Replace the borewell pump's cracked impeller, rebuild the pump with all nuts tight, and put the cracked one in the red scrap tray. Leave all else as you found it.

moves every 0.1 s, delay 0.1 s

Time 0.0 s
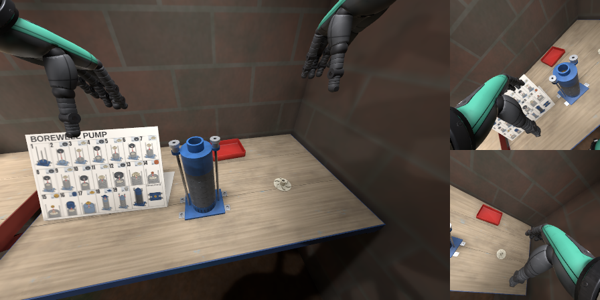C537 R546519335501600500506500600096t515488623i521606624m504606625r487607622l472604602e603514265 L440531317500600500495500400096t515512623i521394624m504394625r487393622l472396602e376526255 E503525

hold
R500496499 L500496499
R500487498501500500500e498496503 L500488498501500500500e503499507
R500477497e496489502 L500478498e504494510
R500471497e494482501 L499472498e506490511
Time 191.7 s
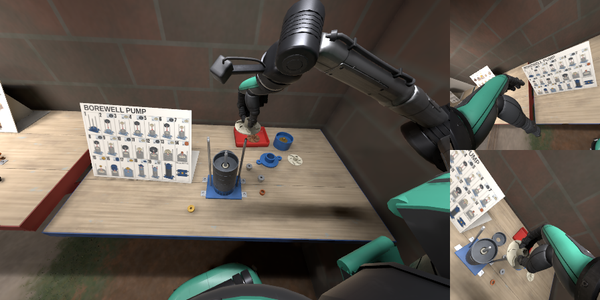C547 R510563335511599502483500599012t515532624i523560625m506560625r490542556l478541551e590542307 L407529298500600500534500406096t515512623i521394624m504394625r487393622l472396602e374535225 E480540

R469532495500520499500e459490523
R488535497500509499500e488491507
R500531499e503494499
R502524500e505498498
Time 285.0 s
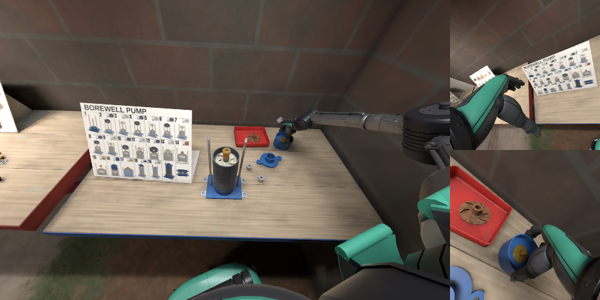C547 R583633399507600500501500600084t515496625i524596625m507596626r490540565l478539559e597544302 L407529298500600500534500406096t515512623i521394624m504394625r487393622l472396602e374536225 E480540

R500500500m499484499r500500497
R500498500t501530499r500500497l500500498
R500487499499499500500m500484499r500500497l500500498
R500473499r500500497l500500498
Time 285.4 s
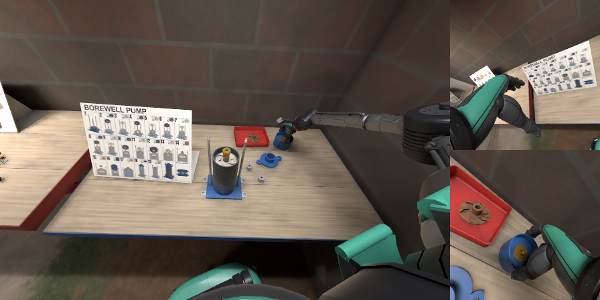C547 R583633399507600500502500600082t515499625i524596625m506596625r490540561l479540556e598543301 L407529298500600500534499406096t515512623i521394624m504394625r487393622l472396602e374536225 E480540

R498455498
R494443496r500501498l500501498
R488435491
R482434486
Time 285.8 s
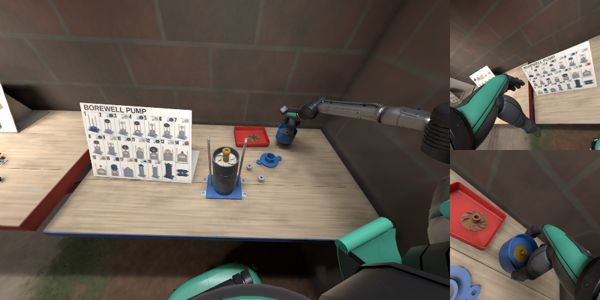C547 R582617398507600500502500600082t515499624i524596625m506596625r490540558l479540553e602539297 L407529298500600500534499406096t515512623i521394624m504394625r487393622l472396602e374536225 E480540

R476437480500500499500r500501498l500501498e513488485
R471441476e511487487
R466446471
R461451468r499502499
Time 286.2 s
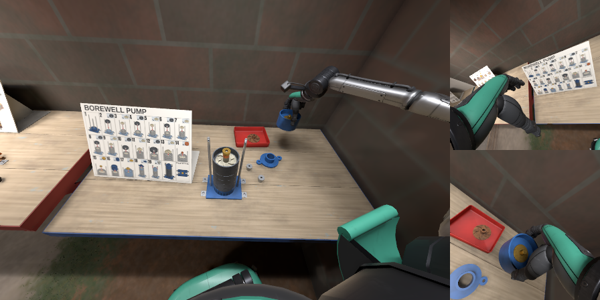C547 R571589389507600501502499600082t515499624i524596625m506596625r490542556l478542551e609533289 L407529298500600500534499406096t515512623i521394624m504394625r487393622l472396602e374536225 E480540

R458456465
R455460463499499500500
R453465461
R452468460
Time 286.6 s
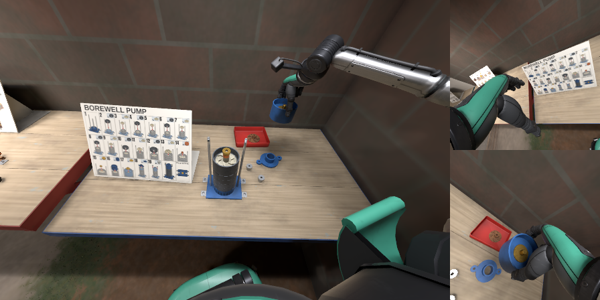C547 R556573377507600501502499600082t515499624i524596625m506596625r490543555l478542551e609531288 L407529298500600500534499406096t515512623i521394624m504394625r487393622l472396602e374536225 E480540

R450472459e487482512
R449476458
R448481457499500499500
R447486456
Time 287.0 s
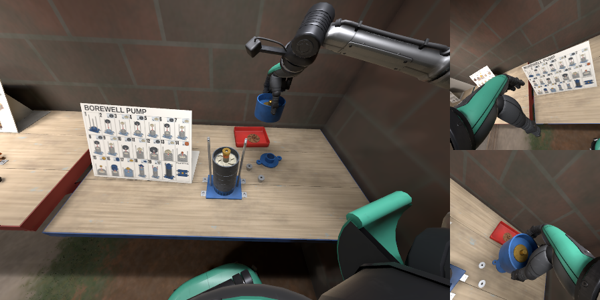C547 R532561359507600501502499600082t515499624i524596625m506596625r490543555l478542551e603524295 L407529298500600500534500406096t515512623i521394624m504394625r487393622l472396602e374536225 E480540

R447490456
R448495457e465476521
R452507460e464480520
R459519466e465488519
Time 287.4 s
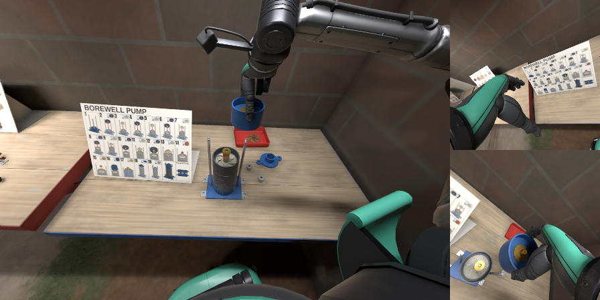C547 R510558341507600501502499600082t515499624i524596625m506596625r490543555l478542551e590515303 L407529298500600500534499406096t515512623i521394624m504394625r487393622l472396602e374536225 E480540

R475528479e477499514
R491531492e491507508
R500529499e499509504
R502523500
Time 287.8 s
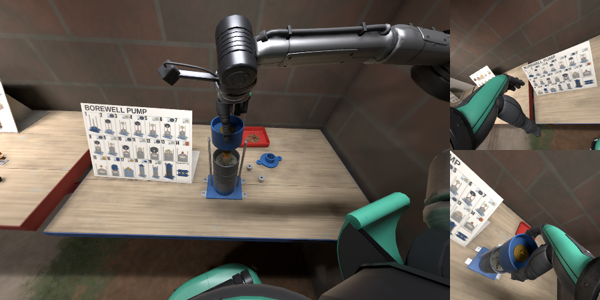C547 R502569334507600500501500600082t515499624i524596625m506596625r490543555l478542551e584516308 L407529298500600500534500406096t515512623i521394624m504394625r487393622l472396602e374536225 E480540

R501513500i498483502
R500506499
R499502499
R500500500
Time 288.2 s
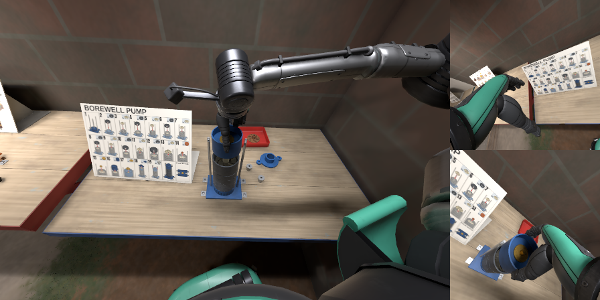C547 R502575334507600500501500600082t515499624i523596626m506596625r490543555l478542551e584518308 L407529298500600500534500406096t515512623i521394624m504394625r487393622l472396602e374536225 E480540

hold
hold
R500500499501500501500
R500502498501500503500
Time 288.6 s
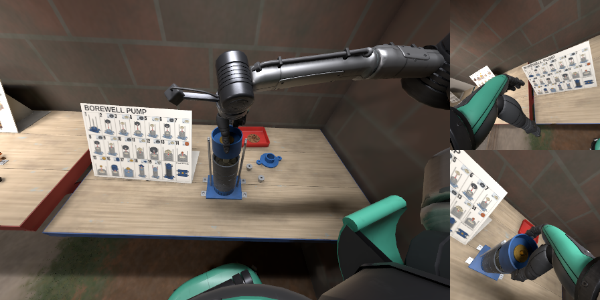C547 R502575334507600500501500600082t515498624i523596626m506596625r490543555l478542551e584518308 L407529298500600500534500406096t515512623i521394624m504394625r487393622l472396602e374536225 E480540

R501505499
R501509500
R500515500
R500519499
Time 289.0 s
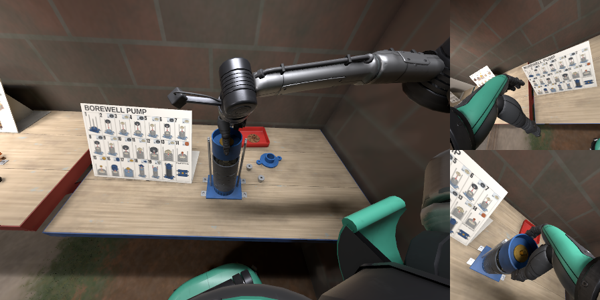C547 R502578334504600501501499600082t515498624i523596626m506596625r490543555l478542551e585520308 L407529298500600500534500406096t515512623i521394624m504394625r487393622l472396602e374536225 E480540

R500515499
R500508499
R500502500
hold
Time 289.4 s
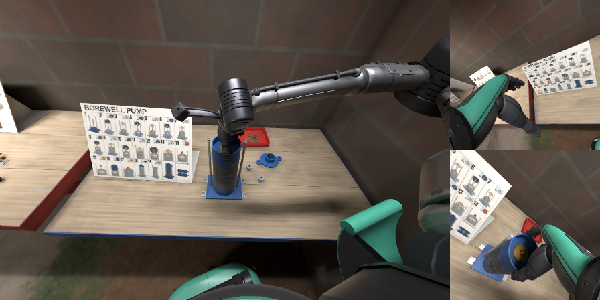C547 R502584334505600501501499600082t515498624i523596626m506596625r490543555l478542551e584522309 L407529298500600500534499406096t515512623i521394624m504394625r487393622l472396602e374536225 E480540

Rt500530500i499483501m501484499
hold
Rt500523501i499487501m501488500
Rt500508501i499496501m500496500
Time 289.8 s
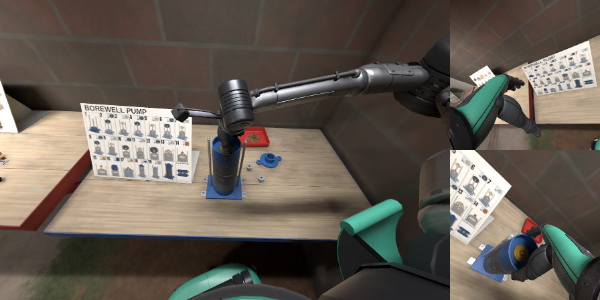C547 R502584334504600501501499600082t515498624i523595626m506595625r490543555l478542551e584522309 L407529298500600500534500406096t515512623i521394624m504394625r487393622l472396602e374536225 E480540

R500500499500499500500t501500500i500501500m499501500
R500500499500500500500t501500500i500502500m499502500
R500500500500502500500t501499500i500502500m500502500
R500500500500501500500t500498500i500502500m500502500
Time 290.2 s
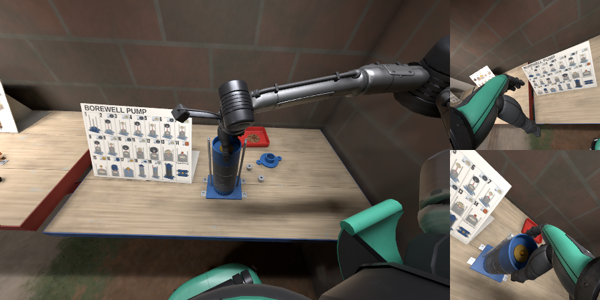C547 R502584334504600501502498600087t515496624i524598626m506598625r490543555l478542551e584522309 L407529298500600500534500406096t515512623i521394624m504394625r487393622l472396602e374536225 E480540

R500499500500499500500t500494500i500504500m500505500r500499501l500499501
Rt500493499i500506499m500507500r500499502
R500498500500501500500r500498506l501498505
R500495499r500499504l501499503
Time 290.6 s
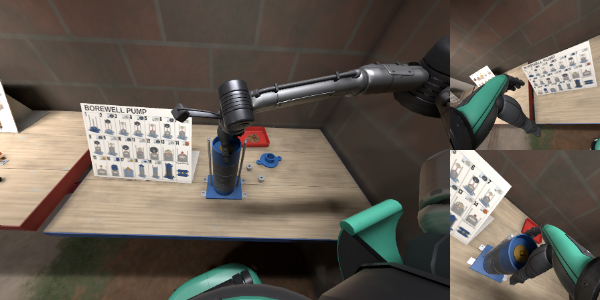C547 R502584334504600501502498600096t515488623i524605625m506605625r490542558l478540553e584522309 L407529298500600500534500406096t515512623i521394624m504394625r487393622l472396602e374536225 E480540

R500489499500500500500r500499506l501499505e499494498
R500483500r500499505l500499504e503490496
R500481500l500499504
R500487500r500500502
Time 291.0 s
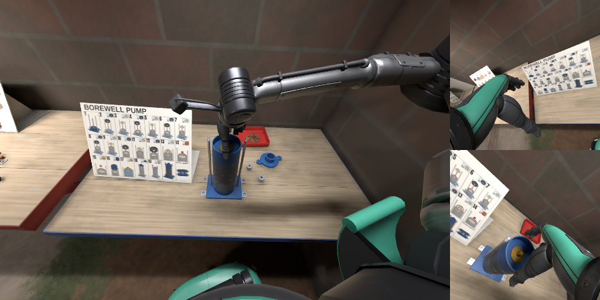C547 R502578333504600502502498600096t515488623i524605625m506605625r490540564l478539558e585519308 L407529298500600500534499406096t515512623i521394624m504394625r487393622l472396602e374535225 E480540

hold
Rm501501500
R500500500
R500498500t500502501i500497501m500497500
R500489500t500508501i500492501m500491500
R503479502500499500500t500511501i500488501m500488500
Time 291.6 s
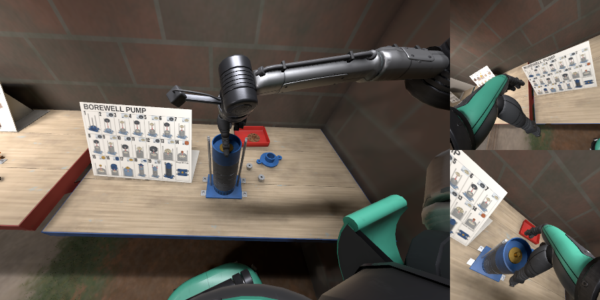C547 R502576333504600501502499600096t515489623i524604625m506605625r490540566l478539559e585518308 L407529298500600500534500406096t515512623i521394624m504394625r487393622l472396602e374535225 E480540

R517474512500498500500t500512501i500490500m500488500
R534475523500496499500t500512500i500491499m500488500
R548489531499495500500i500495500m500494500e544516471
R555505536499495500500t500507500m500497500l501500499
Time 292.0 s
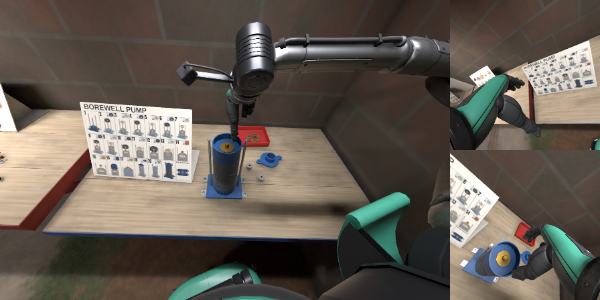C547 R509567338505600501499499600071t515503625i523590626m506590625r490540566l478539559e593519303 L407529298501600500534500406096t515512623i521394624m504394625r487393622l472396602e374535225 E480540

R557519538500495500500t500501500i500498500m500498500l501500500
R555528536500495499500t500503500i500497500m500496500
R552536534501494499500i500497500m500497500
R548542533501494500500t500507500i500497500m500496500
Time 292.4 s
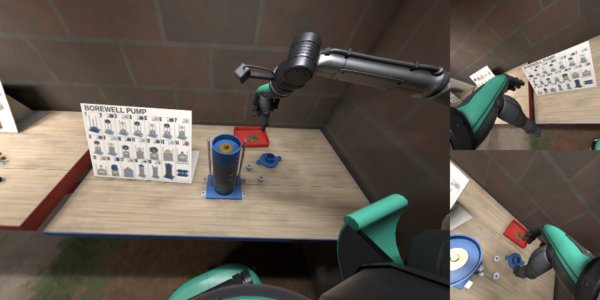C547 R535575355506600500490500600060t515509625i523585626m506584625r490540566l479539559e611533287 L407529298500600500534500406096t515512623i521394624m504394625r487393622l472396602e374536225 E480540

R543549529501495500500t501518498i500492499m500491498r500500497l500501498
R538555526500495500500t500502500i500499500m500499500r500500501l500501500
R531561521500495500500t499493500m500503500r500500501l500500501
R524565516501495500500m500505501
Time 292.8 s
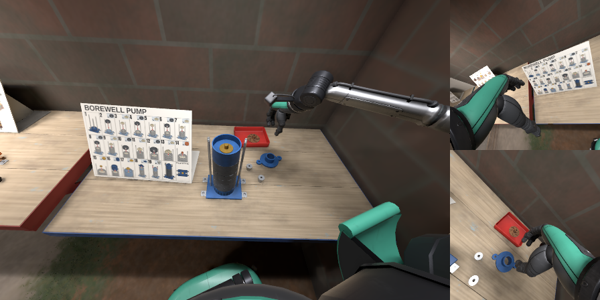C547 R553596367506600500482501598047t516518624i523581625m506580625r490540565l479540559e614538282 L407529298500600500534500406096t515512623i521394624m504394625r487393622l472396602e374536225 E480540

R514563510501495500500
R507556505501496500500e493503513
R502538502
R499519500
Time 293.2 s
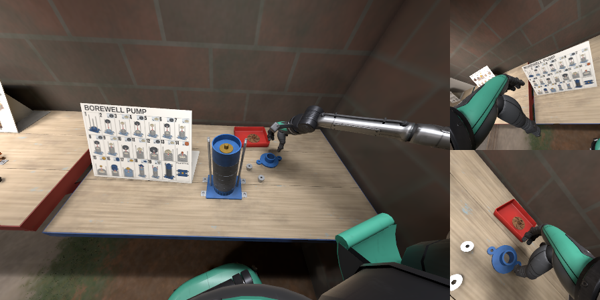C547 R559619370507600501476501597057t515510624i523583626m506583625r490540566l479539560e612539285 L407529298500600500534500406096t515512623i521394624m504394625r487393622l472396602e374536225 E480540

R498509499
R500505499
R500503500
hold
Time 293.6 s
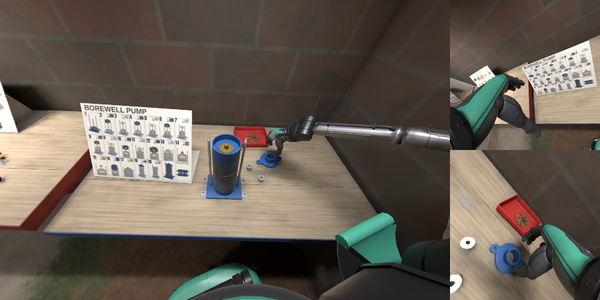C547 R559625370507600502476500597058t515510624i523583626m506583625r490540566l479539560e611540287 L407529298500600500534500406096t515512623i521394624m504394625r487393622l472396602e374536225 E480540

hold
hold
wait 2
R501509500500499500500
R501519500
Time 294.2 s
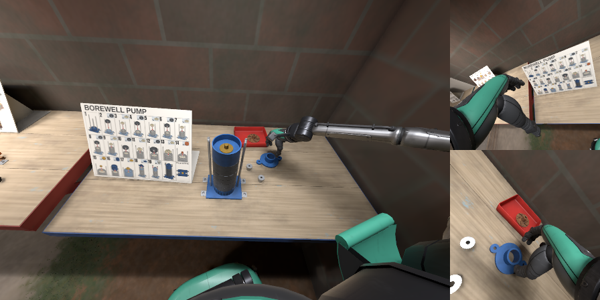C547 R559625370507600502476500597058t515510624i523583626m506583625r490540566l479539560e611540287 L407529298500600500534500406096t515512623i521394624m504394625r487393622l472396602e374536225 E480540

R501528500
R500529500
R500522500
R500511500
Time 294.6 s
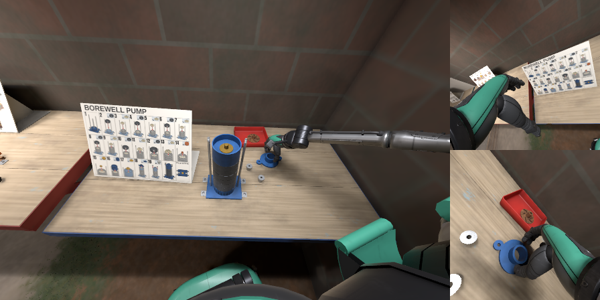C547 R559635370507600502475500597058t515510624i523583626m506583625r490540566l479539560e608542290 L407529298500600500534500406096t515512623i521394624m504394625r487393622l472396602e374536225 E480540

hold
hold
hold
hold
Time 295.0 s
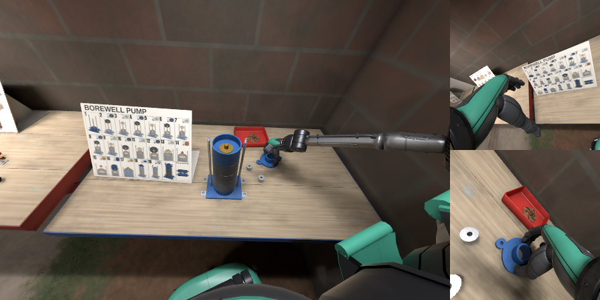C547 R559638371507600502475500597058t515510624i523583626m506583625r490540566l479539560e607542291 L407529298500600500534500406096t515512623i521394624m504394625r487393622l472396602e374536225 E480540

R500500500500499500500t500507500i500495500m500494500
Rt500512500i500489500m500489500
Rt500512500i500488500m500488500
R500499500500501500500t500501500i500499500m500499500
Rt501509498i500498499m500497498r500500498l500500498
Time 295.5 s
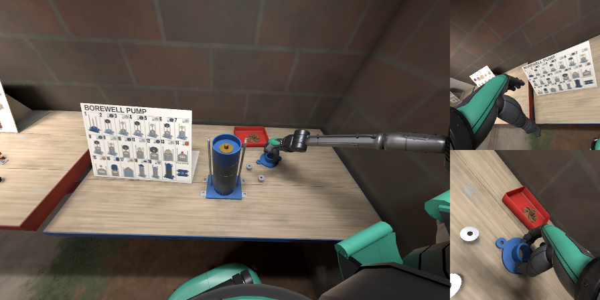C547 R559638371507600502474500597041t515518625i524574626m506574626r490540566l479539560e607542291 L407529298500600500534500406096t515512623i521394624m504394625r487393622l472396602e374536225 E480540

R500500500500499500500t502520495i499493498m500492497r500500497
R500499500500500500500t502527493i499488497m499488496r500500497l501500497
Rt502524493r500500497
Rt502526493i499485497m500484496r500500497l501501497
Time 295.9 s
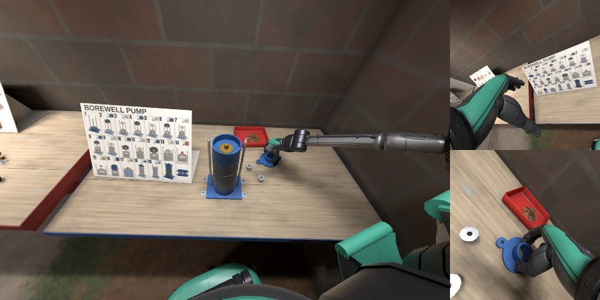C547 R559638370507600502475500597038t515521624i524574625m506575625r490540563l479539557e607542291 L407529298500600500534500406096t515512623i521394624m504394625r487393622l472396602e374536225 E480540

R500497500t502523494i499487497m500486496r500500497
R500487499t501518496i499489498m500488497r500500497l500500498
R499474499i498490498m500489497r500501497l500500498
R499457499500501500500t501519496l500501498
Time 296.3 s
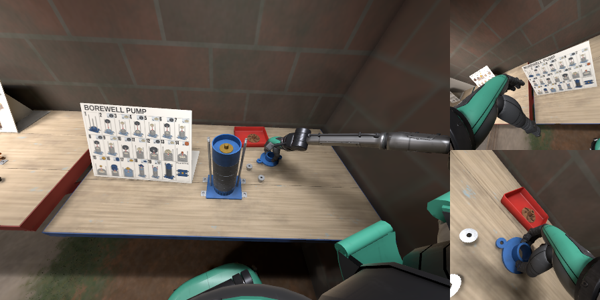C547 R559635370507600502475500597038t515520624i524573625m506574625r490540559l479540554e608542290 L407529298500600500534499406096t515512623i521394624m504394625r487393622l472396602e374536225 E480540

R497444499500502500500t501521495r500501498l500501498
R494435496500503499500t502524494i499489498m499487496r500501498
R490433494499504499500t502527493i499487498m499486496l500501499
R486434491499505500500t502528492i499486497r500501499l500501499
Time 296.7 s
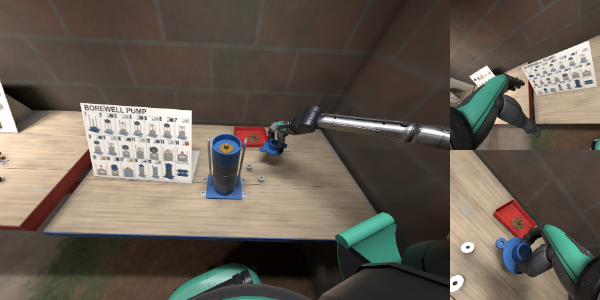C547 R557608369507600502480500598038t515520624i524573625m506574625r490542557l478541552e614539282 L407529298500600500534500406096t515512623i521394624m504394625r487393622l472396602e374536225 E480540

R482436488500505500500m500486495r499501499
R476438484500504499500r499501499
R472440481499504499500
R466445478499504500500
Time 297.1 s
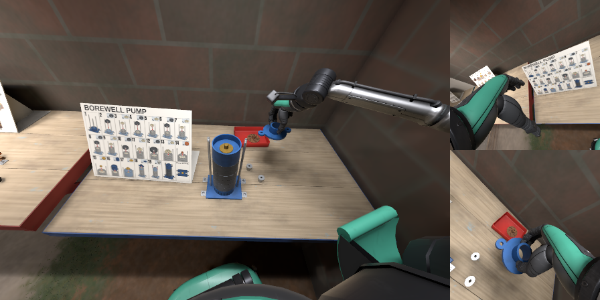C547 R549586364507600502485499599037t514520624i524572625m506573625r490543556l478542551e614537281 L407529298500600500534499406096t515512623i521394624m504394625r487393622l472396602e374536225 E480540

R461450475499504500500e486481520 Le500499500
R456457471499505499500e481477525
R453462469500505499500e475472527
R449472466500505499500
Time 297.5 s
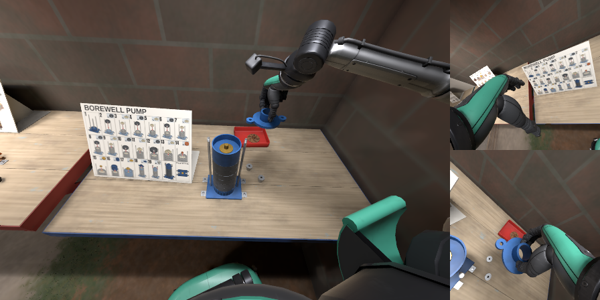C547 R532566353507600501492500600037t514520624i524572625m507573625r490543556l478542551e609530289 L407529298500600500534500406096t515512623i521394624m504394625r487393622l472396602e374535225 E480540

R447479465500504499500
R446491465499504500500
R450502467499504500500t504528492i498487497
R463513475499504500500
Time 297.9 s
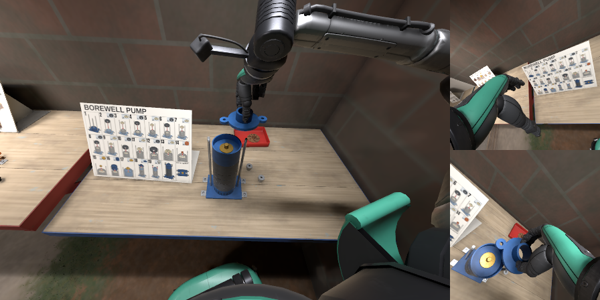C547 R510559339507600500498500600037t514520624i524572625m507573625r490543556l478542551e595519301 L407529298500600500534500406096t515512623i521394624m504394625r487393622l472396602e374535225 E480540

R478518485e477494512
R491513494
hold
R501500499
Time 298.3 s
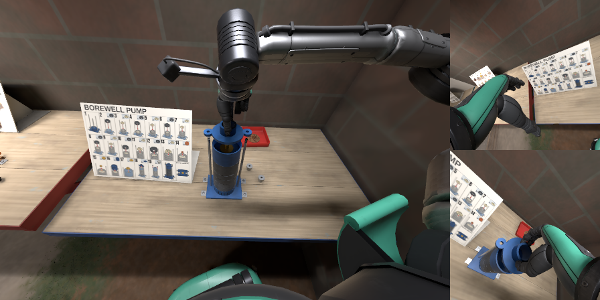C547 R502565334507600500501500600037t515520624i524572625m506573625r490543556l478542551e584516307 L407529298500600500534500406096t515512623i521394624m504394625r487393622l472396602e374535225 E480540

hold
hold
hold
R500501500499502500500
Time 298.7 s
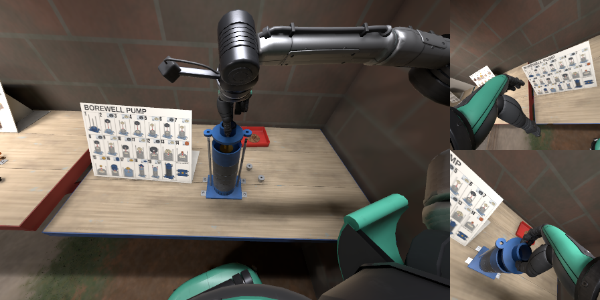C547 R502565334507600500501500600037t515520624i524572625m506573625r490543556l478542551e585516307 L407529298500600500534500406096t515512623i521394624m504394625r487393622l472396602e374535225 E480540

R500503500499503501500
R500506500499502501500
R500508500499501500500
R500515499
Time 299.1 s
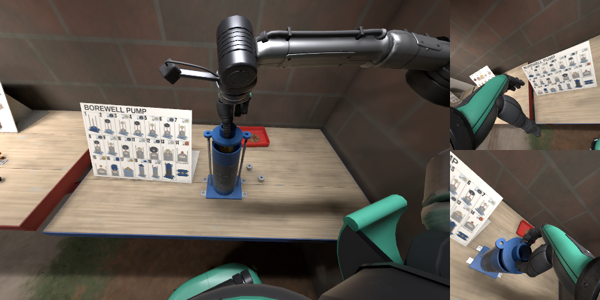C547 R502567334506600498504502600037t515520624i524572625m506573625r490543556l478542551e584517308 L407529298500600500534500406096t515512623i521394624m504394625r487393622l472396602e374535225 E480540

R500520499
R501517500
R500508500
R500502500
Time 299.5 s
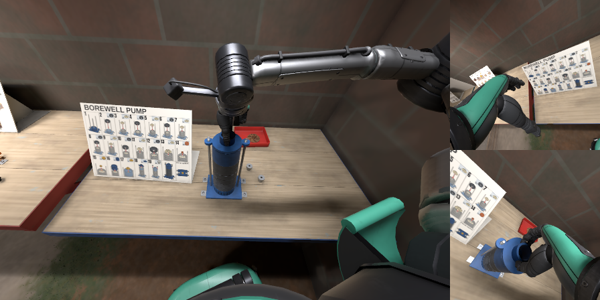C547 R502574334507600498504502600037t515520624i524572625m506573625r490543556l478542551e584520309 L407529298500600500534500406096t515512623i521394624m504394625r487393622l472396602e374535225 E480540

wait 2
R500501500t501522495i498490498m500490498
R500501500500499500500t500508499i499497500m500497500
R500501500500500500500t500499500i500501500m500501500
R501501500500502500500t500499500
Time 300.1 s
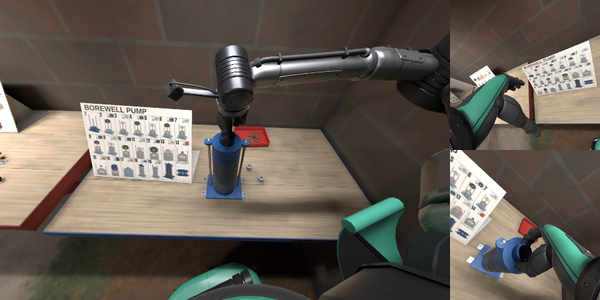C547 R502574334507600498503502600038t515519625i524573625m506573625r490543556l478542551e584520309 L407529298500600500534500406096t515512623i521394624m504394625r487393622l472396602e374536225 E480540

R500501500500501500500t500499500i500502500m500502500
R500498500500498500500t500498500i500502500m500502500
R500487500t500495500i500505500m500505500r500499501l500499501
R503475500500497500500t500497500i500504500m500504500r501497503
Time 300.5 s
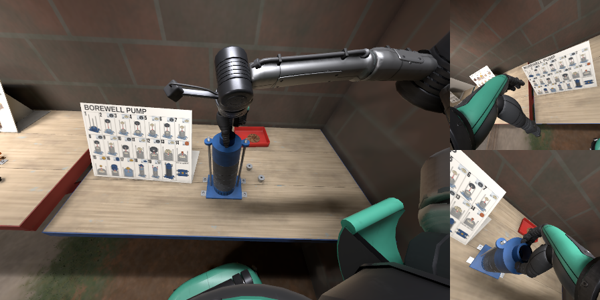C547 R502575334507600498504502600043t515517625i524575625m506576625r490543556l478542551e584520309 L407529298500600500534499406096t515512623i521394624m504394625r487393622l472396602e374535225 E480540

R518472503500488501500m500502500r500498506l501498505
R536478507500477501500t500501500r500499504l501499503e554513465
R552492510500470502500r500500503l501498504e567528448
R557506511499468502500r500501504l501499503
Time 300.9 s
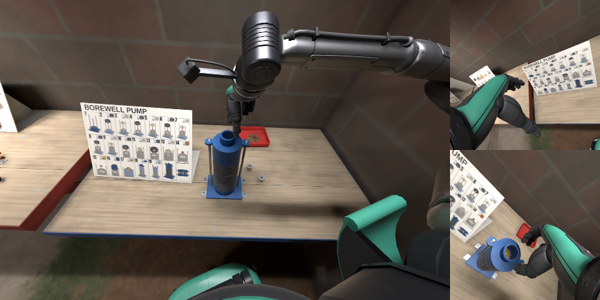C547 R509565335506600499486502599050t515514625i524579625m507579625r490540561l478540555e596521301 L407529298501600500534499406096t515512623i521394624m504394625r487393622l472396602e374535225 E480540

R554523511500467502500
R547536510500467502500r500500503l500500502
R537547508500467502500
R529553507500467501500l500500501
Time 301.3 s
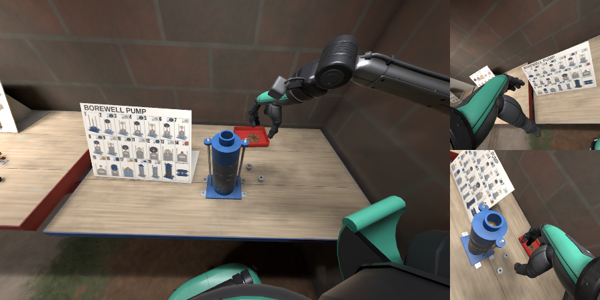C547 R531573340504600501443501582049t515515625i524579625m506579625r490541565l479539558e616537277 L407529298500600500534500406096t515512623i521394624m504394625r487393622l472396602e373536225 E480540

R522558505500467501500r500500501
R517560504500467502500
R511561503499467502500
R508561502499468501500
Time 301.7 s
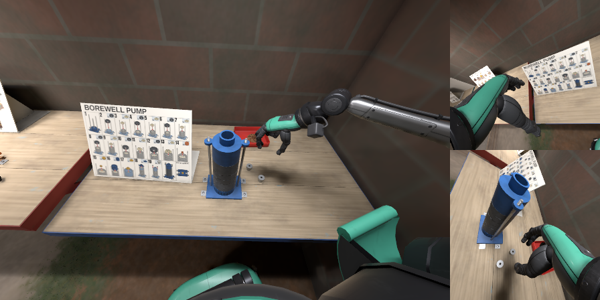C547 R541597342501600501412501547049t515515625i524579625m506579625r490540566l479539559e619541270 L407529298500600500534500406096t515512623i521394624m504394625r487393622l472396602e374536225 E480540

R504557502500470501500
R502549501500474501500
R501532500501484500500
R500517499501494500500e495498510
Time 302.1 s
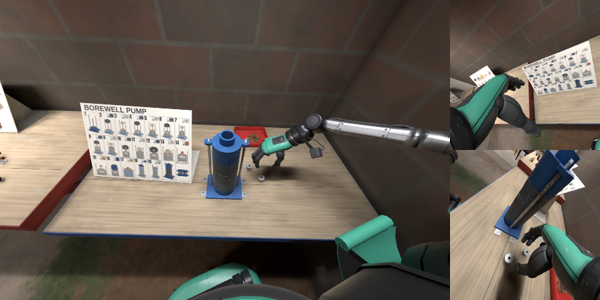C547 R544621342500600499400500507049t515515625i524579625m506579625r490540566l479539559e614540282 L407529298500600500534500406096t515512623i521394624m504394625r487393622l472396602e374535225 E480540

R500507499
R500504500
hold
hold
